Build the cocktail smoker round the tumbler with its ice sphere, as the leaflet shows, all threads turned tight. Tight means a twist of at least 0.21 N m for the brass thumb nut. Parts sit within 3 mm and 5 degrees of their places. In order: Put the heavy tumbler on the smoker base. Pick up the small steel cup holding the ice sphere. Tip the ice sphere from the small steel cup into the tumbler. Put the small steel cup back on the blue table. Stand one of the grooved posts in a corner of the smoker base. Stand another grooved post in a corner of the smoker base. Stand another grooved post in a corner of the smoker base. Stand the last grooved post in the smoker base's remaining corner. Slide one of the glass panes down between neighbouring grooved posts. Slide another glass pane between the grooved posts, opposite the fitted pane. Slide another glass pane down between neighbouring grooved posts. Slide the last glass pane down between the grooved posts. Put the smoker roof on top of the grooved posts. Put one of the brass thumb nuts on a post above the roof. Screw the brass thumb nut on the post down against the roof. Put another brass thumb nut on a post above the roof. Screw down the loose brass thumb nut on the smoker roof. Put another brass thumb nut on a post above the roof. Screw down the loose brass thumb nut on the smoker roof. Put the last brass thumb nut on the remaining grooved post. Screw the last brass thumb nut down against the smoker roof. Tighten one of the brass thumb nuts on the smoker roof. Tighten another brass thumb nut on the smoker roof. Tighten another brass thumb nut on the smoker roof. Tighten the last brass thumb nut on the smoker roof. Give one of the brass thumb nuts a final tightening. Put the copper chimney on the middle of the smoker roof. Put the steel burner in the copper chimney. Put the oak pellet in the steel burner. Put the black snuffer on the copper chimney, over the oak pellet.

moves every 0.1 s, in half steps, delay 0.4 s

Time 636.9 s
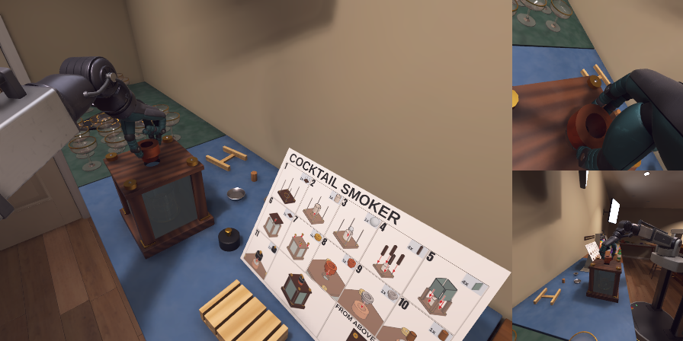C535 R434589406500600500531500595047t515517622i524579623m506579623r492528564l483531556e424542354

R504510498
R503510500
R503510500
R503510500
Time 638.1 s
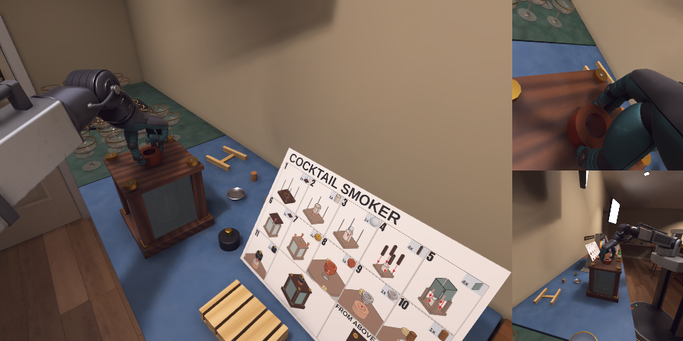C535 R434595406500600500531500595047t515517622i524579623m506579623r492529564l483531556e424548353

R501500498t501514498i499493500m500492499r500500499
Rt500501500i500501500m500501500r500500501l500500501
R503500500t500499500r499500500l499500500
Rr500500499l500500499
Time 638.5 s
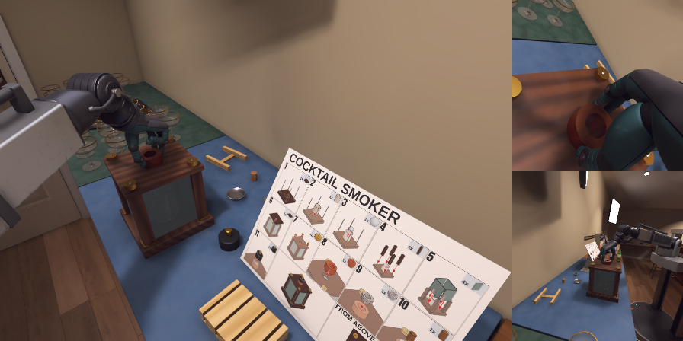C535 R434596406500600500531500595047t515517622i524579623m506579623r492529564l483531556e424548353

Rt500499500i500501500m500500499r500500499l501500500
Rt500499500m500501500r501500500l501500501
Rt500495500i500505500m500505500r500500501
Rt500492500i500508500m500508500r500500505l500500508
Rt500490500i500510499m500510500r499502509l500499508
Ri500506499l499500506
Ri500502500r500501504l500501507
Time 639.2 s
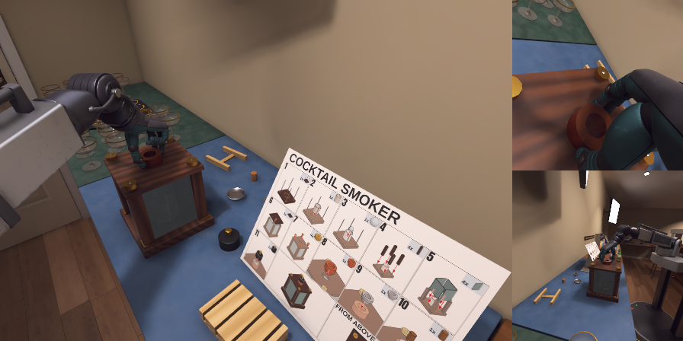C535 R434596406500600500531500595053t515514622i524582623m506581623r492528565l483531556e424548353

Rt500499500r500501503l500501506
R503494500r500501503l500501506
R503486500r500501503
R503478500
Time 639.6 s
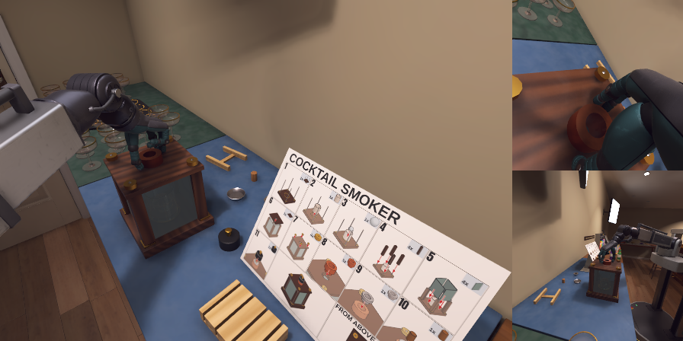C535 R434596406500600500531500595073t515504622i524592622m507591623r491530573l482531564e424548353

R503474500r500500501
R503478500
R503488500
hold
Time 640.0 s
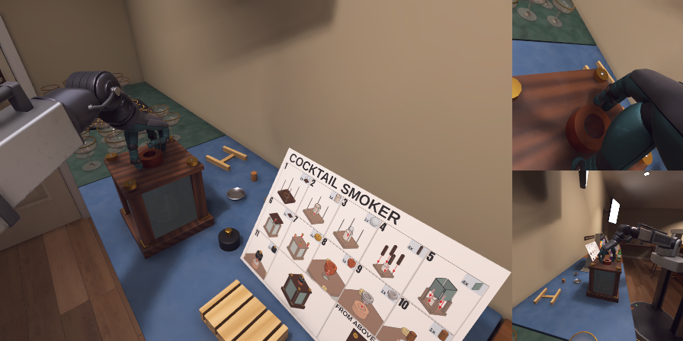C535 R434594406500600500531500595073t515503622i524591622m507592623r492531578l482532569e424546353

hold
R509478502500502500500t500502500i500498500m500498500
R520458503t500505500i500495500m500495500
R551464509500506500500i500494500
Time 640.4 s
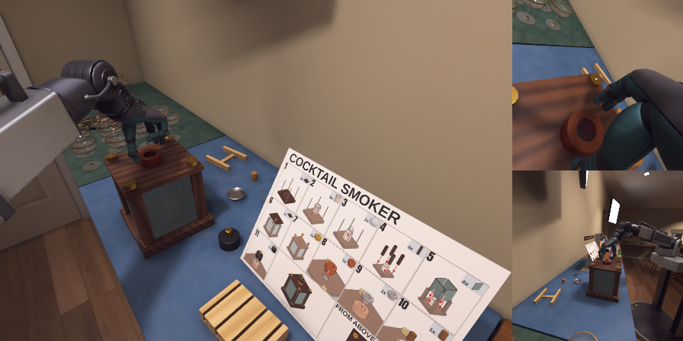C535 R434590406500600500531500595073t515503622i524591622m507592623r492531578l482532570e424543353

R581486516500510500500t500504500i500495500m500495500
R597502521499514502500t500503500m500496500
R603514520500514500500
R605518520500514500500t500502500
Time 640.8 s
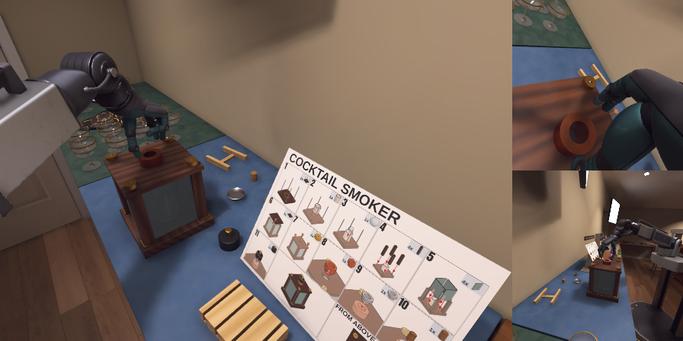C535 R437585406500600500532500595067t515506622i524588623m507589623r492531578l482532570e428538355

R607518521500514500500t500502500i500497501m500498500r500500499
R607516521501514498500t500499500i500500501m499500500
R605518520501514498500t500501500m499500500
R605518520501514498500m500501500
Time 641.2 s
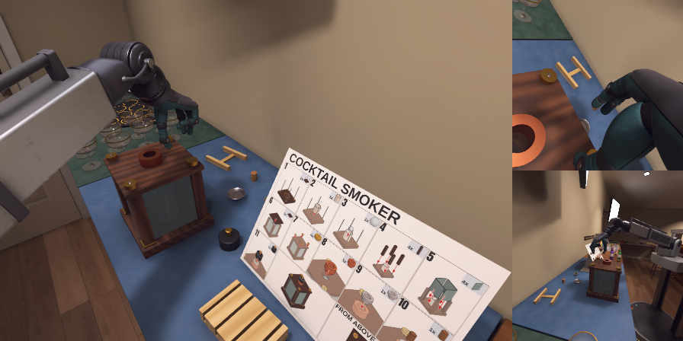C535 R458586411499600500541500591060t515510622i524584623m506584623r492531578l482532570e445539361

R603518520501514498500t500501500
R603526520501514498500
R597538518500512500500
R584560516500510500500i500501500
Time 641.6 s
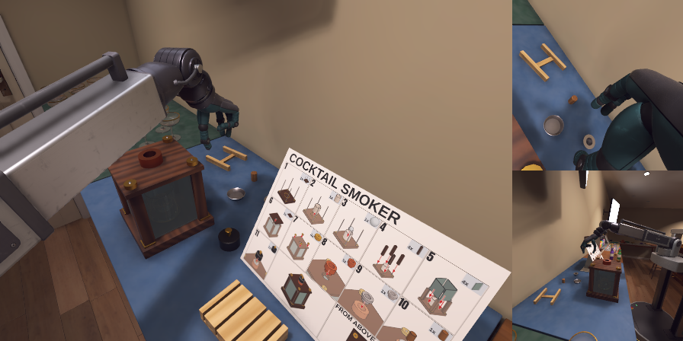C535 R481590415499600500550501586058t515511622i524584624m506584623r492531578l482532570e462543367

R563578513501508498500
R540594507501506498500
R520600503
R507598500
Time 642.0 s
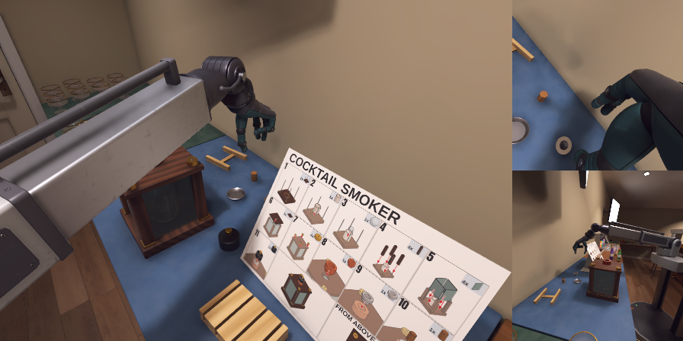C535 R502597420499600500558501581058t515511622i524584624m506584623r492531578l482532570e479550374

R503592500
R501572498
R501552498
R501528498500502500500
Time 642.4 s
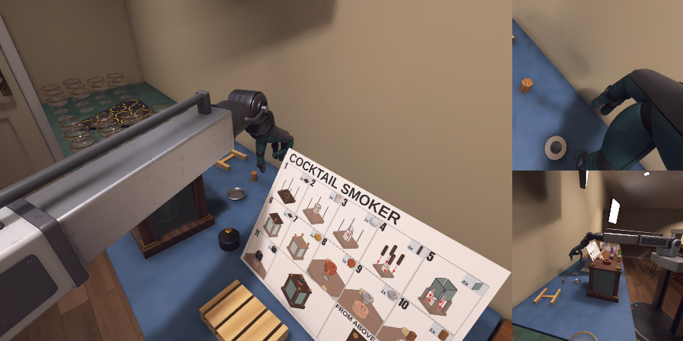C535 R510618421499600500561500579058t515511622i524585623m506584623r492531578l482532570e483568375

hold
hold
hold
hold
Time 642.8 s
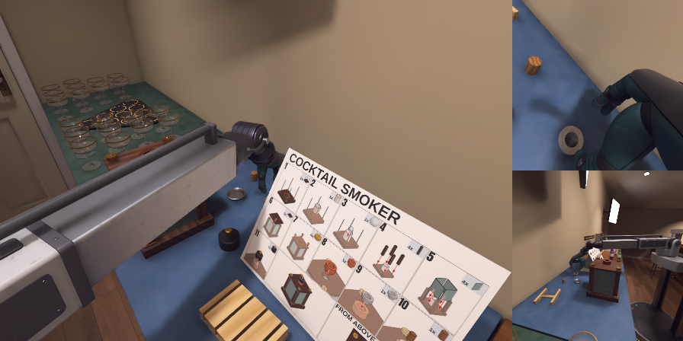C535 R510632421500600500561500579058t515511622i524585623m506584623r492531578l482532570e483579375

hold
R500500500
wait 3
R500516497
R500534497
R500544497
R501546498
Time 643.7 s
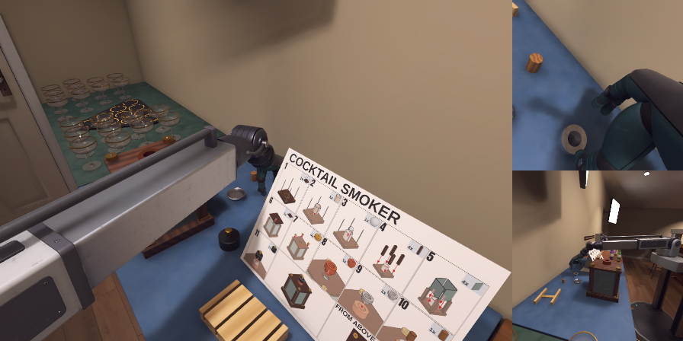C535 R510632421500600500562500579058t515511622i524585623m506584623r492531578l482532570e483579375

R501538498
R501528498
R501514498
hold
